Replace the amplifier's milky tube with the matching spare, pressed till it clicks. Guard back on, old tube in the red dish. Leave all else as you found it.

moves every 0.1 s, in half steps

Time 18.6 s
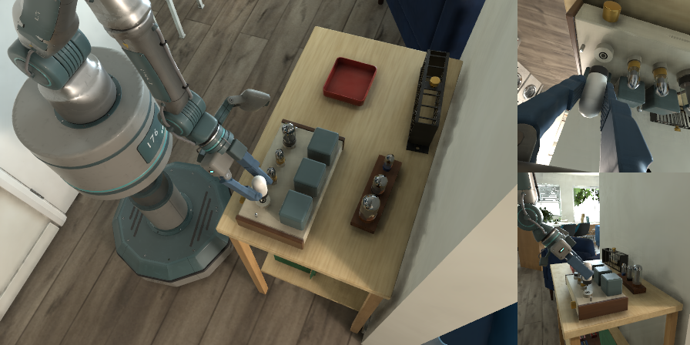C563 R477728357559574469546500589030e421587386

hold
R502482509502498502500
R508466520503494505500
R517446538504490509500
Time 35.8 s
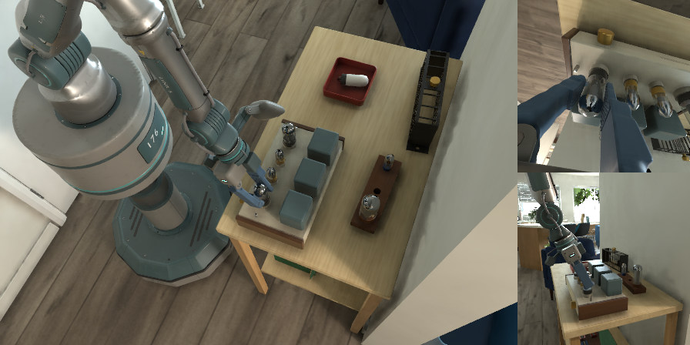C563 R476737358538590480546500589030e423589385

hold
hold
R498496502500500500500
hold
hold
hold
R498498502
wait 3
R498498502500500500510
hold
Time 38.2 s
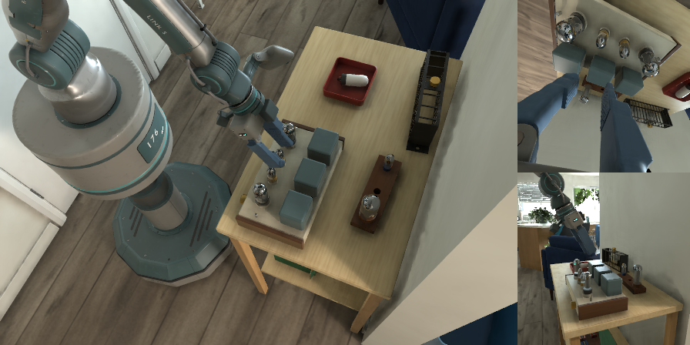C563 R491711374545588485530500595040e409577400

R579452564499484494500
R581462567500486492500
R583470567500488492500
R583476567498490491500
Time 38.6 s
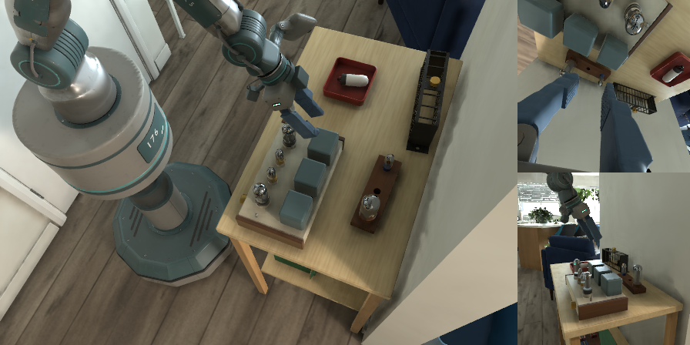C563 R510703387551586489521500598040e412578405

R583482567498492491500
R583492567500492492500
R583498567500494492500
R583506565500496492500
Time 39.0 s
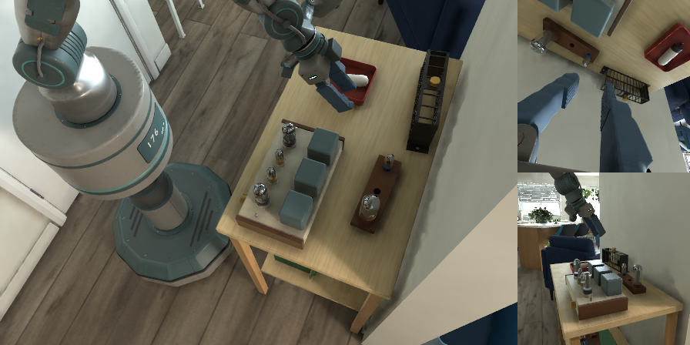C563 R528702402555583490516501599040e421582411

R581510563500496492500
R580516561500496492500
R580522561500498492500
R580528561500500490500
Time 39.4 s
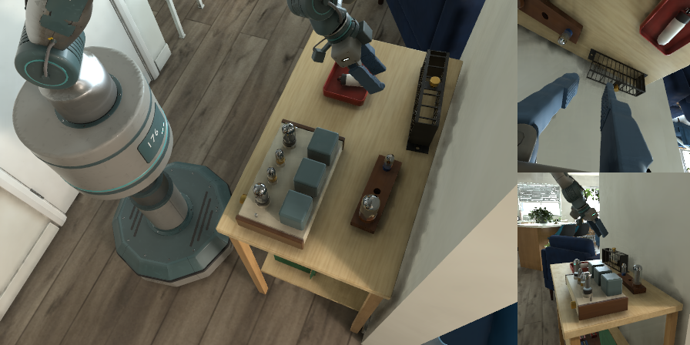C563 R547706415559580490515501599040e434592417

R578530558500500490500
R577534556500500492500
R575536553500502492500
R570538550500502492500
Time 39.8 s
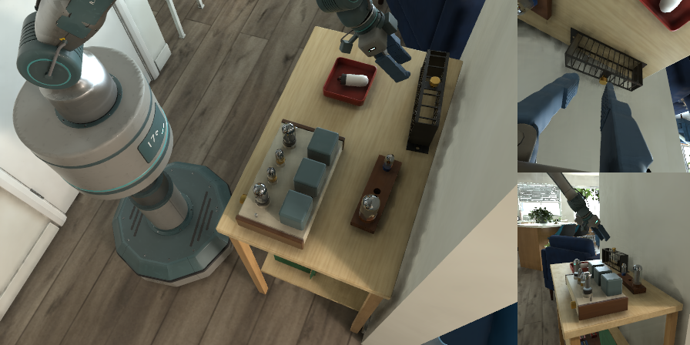C563 R564714428563577489516501599040e446605424

R561534544502504492500
R543524529501506494500
R526512515501506496500
R509504504
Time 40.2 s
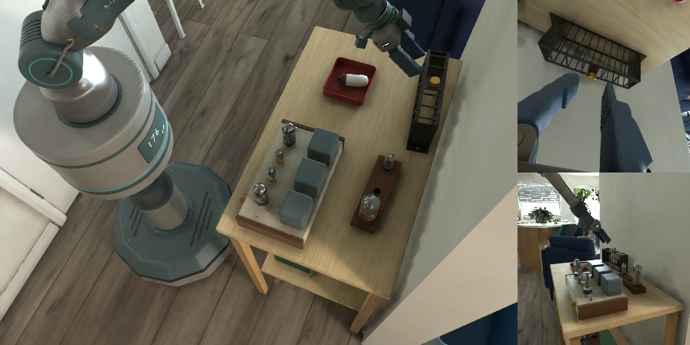C563 R572719434565575487520500598040e453616429

hold
R498498500500500498500
hold
hold
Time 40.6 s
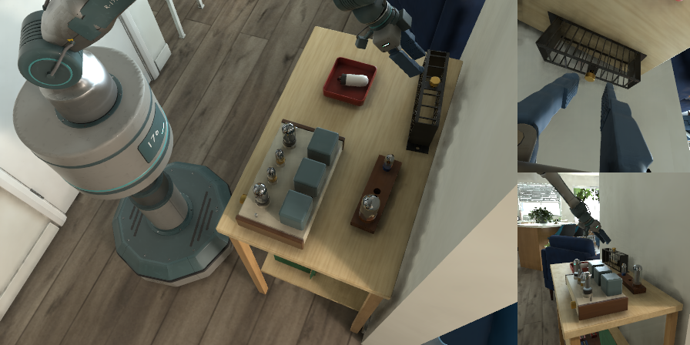C563 R573720435565575487520500598040e453617430

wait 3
R496496497
R495496495
hold
hold
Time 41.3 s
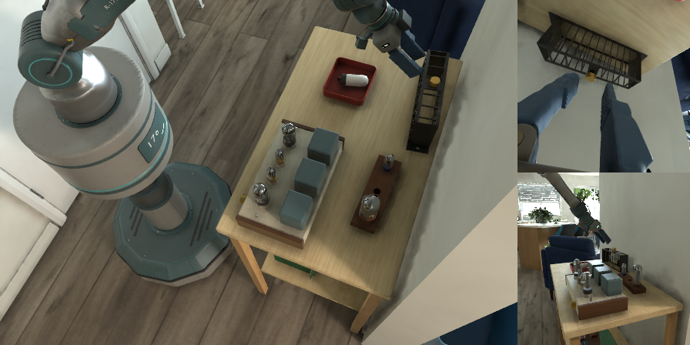C563 R572720434565575487520500598040e453616429

hold
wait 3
R510504492
R524514482500498500500
R540526473500496500500
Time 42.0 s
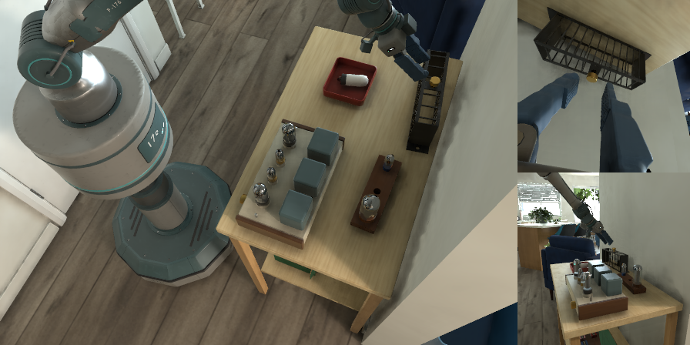C563 R576722432565575487519500598040e455620428

R549532469
R541536476
R530534483
R518526491
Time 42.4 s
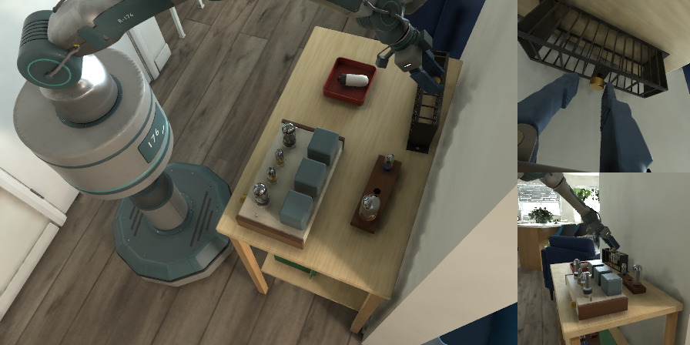C563 R585730427565575488519500598040e461632426

R509516494
R503506496
hold
hold
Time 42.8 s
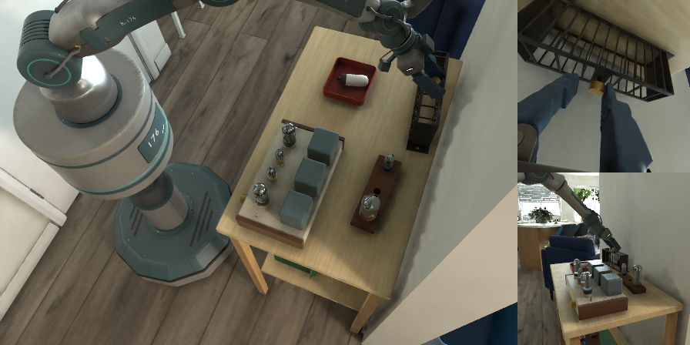C563 R587732427565575488519500598040e462635425

R496496499500500500460
hold
hold
hold
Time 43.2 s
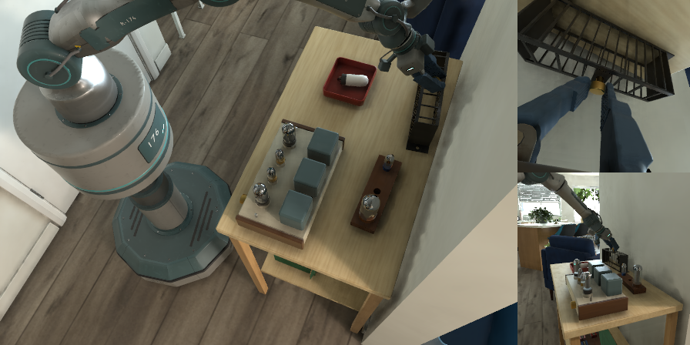C563 R587732427565575488518500598023e462635425

R496496497
R496486497
R496474499
R496460499
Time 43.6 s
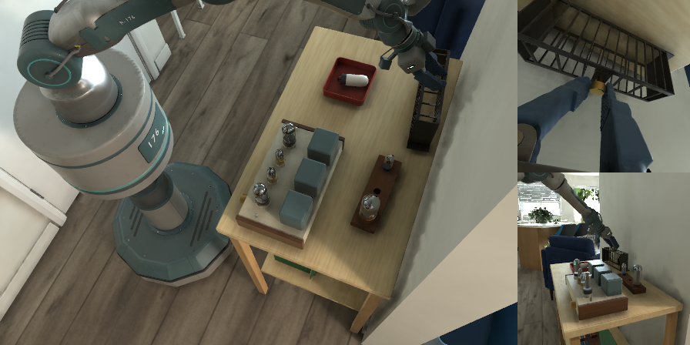C563 R587729427565575488518500598023e462634425

R496454499
R496458499
R496470499
hold
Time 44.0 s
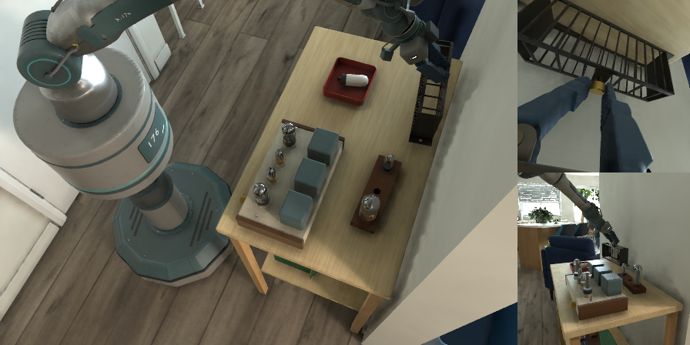C563 R586722427565575488518500598023e460629425

hold
R496496497
hold
R494492499
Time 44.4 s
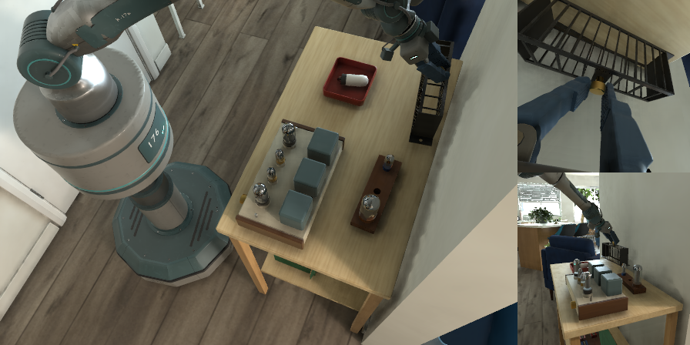C563 R586722427565575488518500598023e460629425

R487484495500496498500
R474470489500492498500
R455448479500490500500
R440434472500492502500
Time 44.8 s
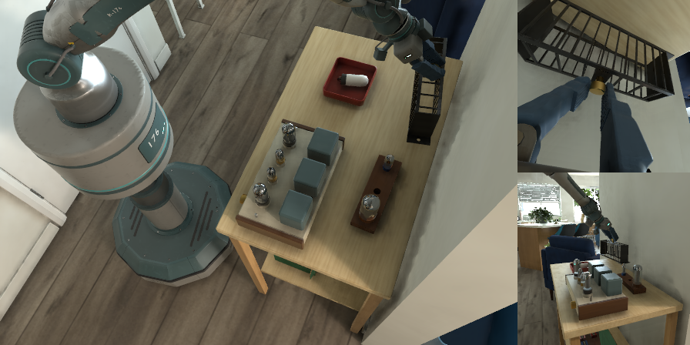C563 R580715424567574492513500599023e456620423

R431428466500494500500
R426428463500494500500
R420430460500496502500
R416436459500496502500
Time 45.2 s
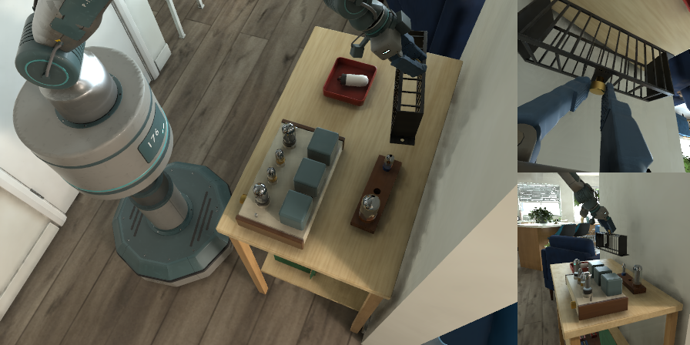C563 R564700416567574495508500600023e443601417

R414442459
R410448458500498502500
R409454456
R407462453
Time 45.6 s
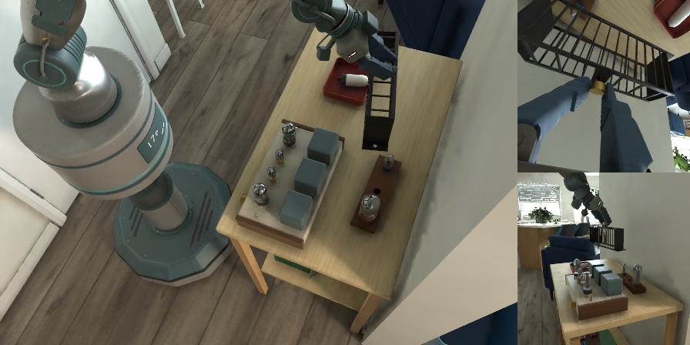C563 R545690407567574496506500600023e427586413

R404472451500504502500
R402480450500506502500
R402486450500508502500
R402492448500510500500
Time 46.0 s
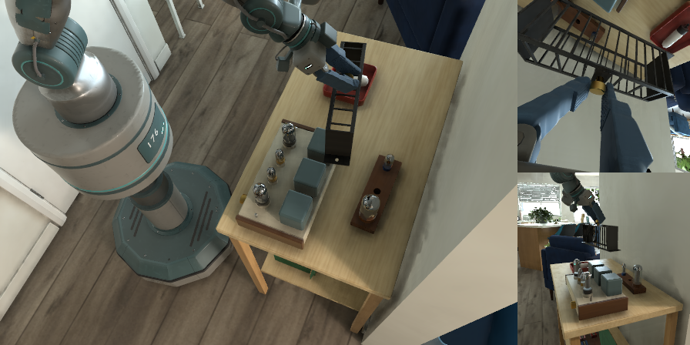C563 R524686397567574492511500599023e412577410

R401498446500512500500
R401500446500514502500
R401500446500514502500
R401504446500514502500
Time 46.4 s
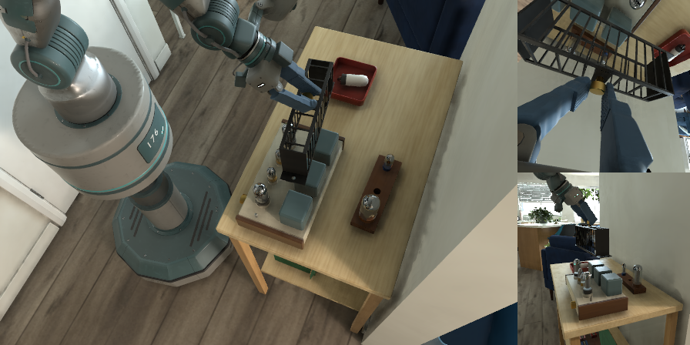C563 R503687386566574486520500598023e398571408

R401510446500516502500
R406520449500516502500
R432542462500512502500
R462562476500508502500
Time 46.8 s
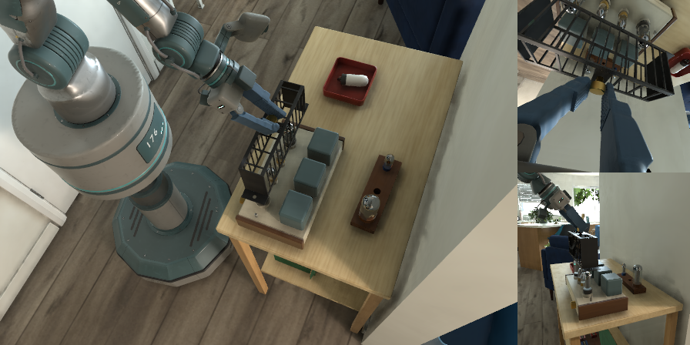C563 R487694377564574481529500596023e390569407

R484558489
R493540496
R494518501
R496506501
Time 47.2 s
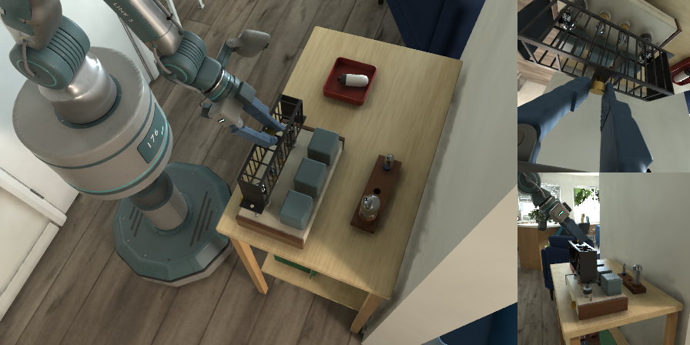C563 R486702376563575480530500595023e399572404

hold
hold
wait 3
R500496502
hold
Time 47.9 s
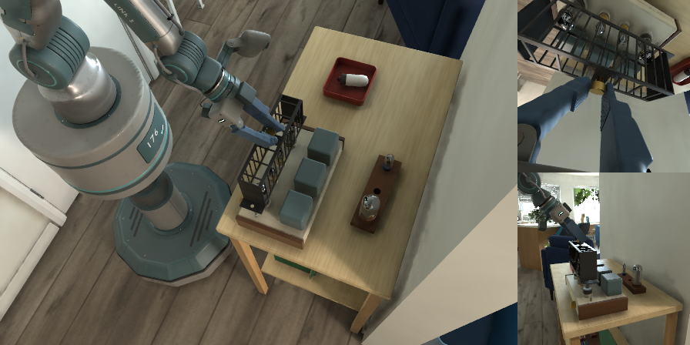C563 R486702376563575480530500595023e399572404

hold
hold
R498496502
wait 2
R498514502
R500532502
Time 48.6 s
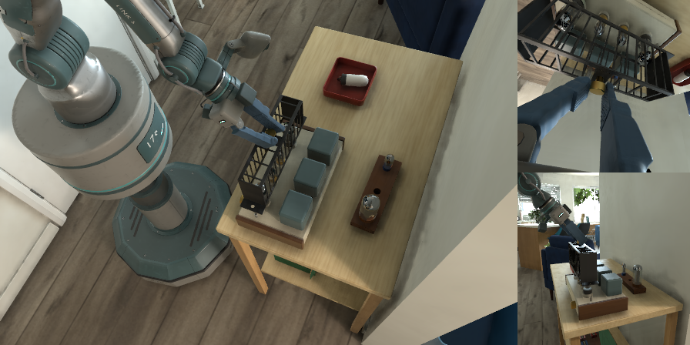C563 R486705377563575480530500595023e400573404

R500546502
R498546502
R496536501
R496524501
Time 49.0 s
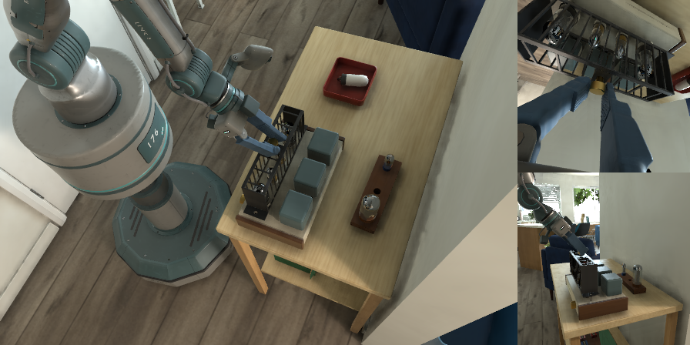C563 R487713377564575480530500595023e411577401

R496516501
R498514502
R498518502
R500514500
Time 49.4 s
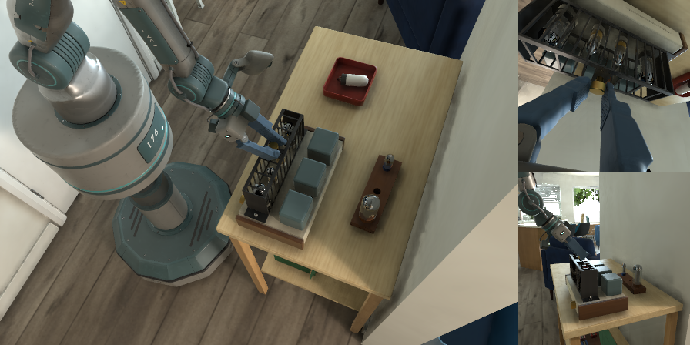C563 R486718377563575480530500595023e415580399

R498506502
hold
hold
hold
R498498502500498500522
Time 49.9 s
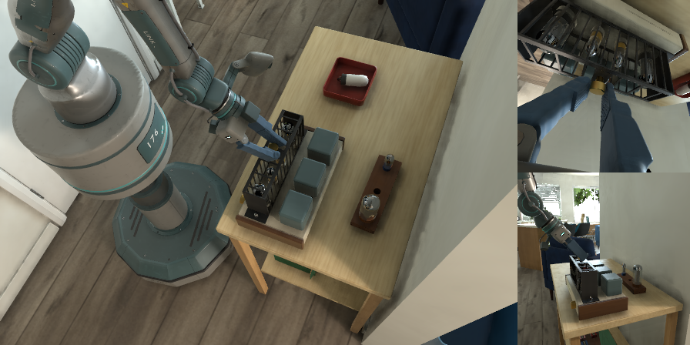C563 R486719377563575480530500595023e416580399

hold
hold
hold
hold
hold
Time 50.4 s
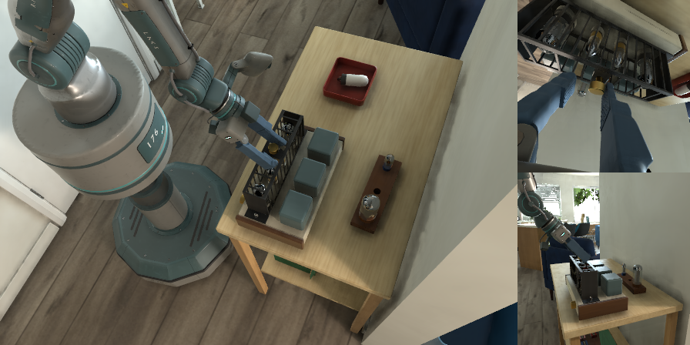C563 R486719377564575480529500596045e416581399

R497490504
R496478509
R491460513500498500500
R484440511
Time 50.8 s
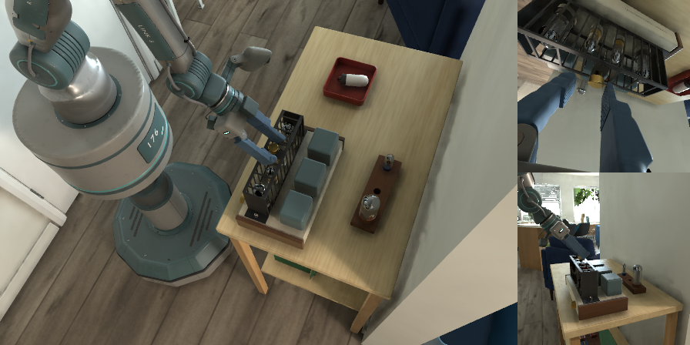C563 R486714378564575481529500596045e411578401

R480424508500500500527
R478414506
R481414504
R481420502
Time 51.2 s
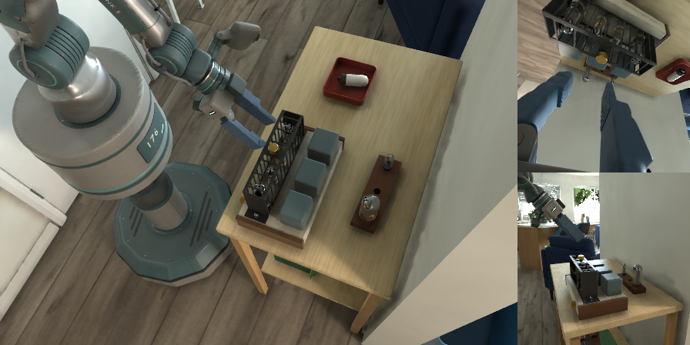C563 R481697380564574481529500596059e390569407

R485434501
R489454502
R496474501
R498488500
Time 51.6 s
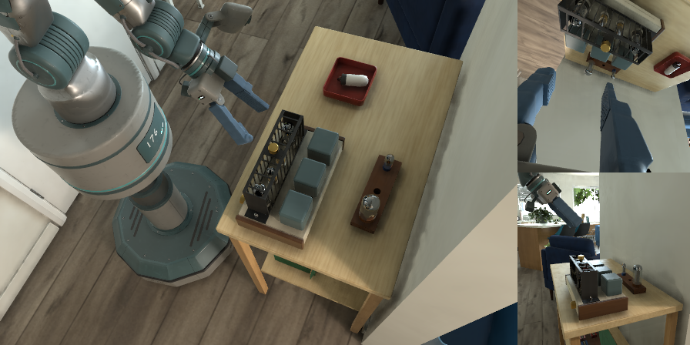C563 R479687380564575481529500596072e378567411

hold
hold
hold
R498498502
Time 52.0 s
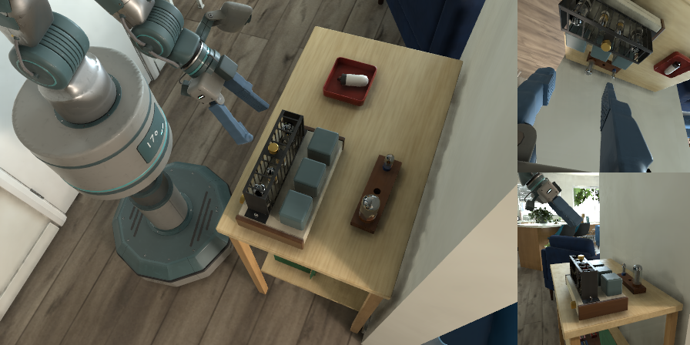C563 R479686380564575481529500596072e378567411

hold
hold
hold
hold
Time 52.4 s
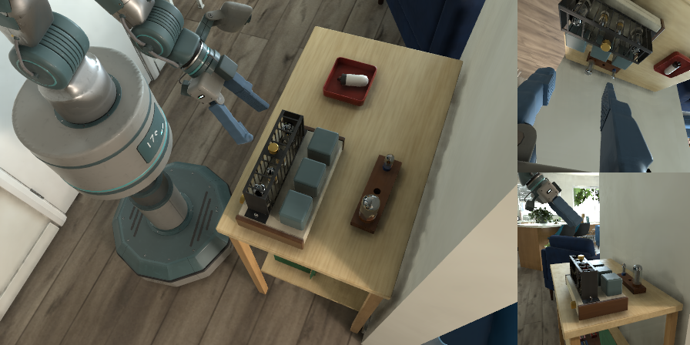C563 R479686380564575481529500596072e378567411

done
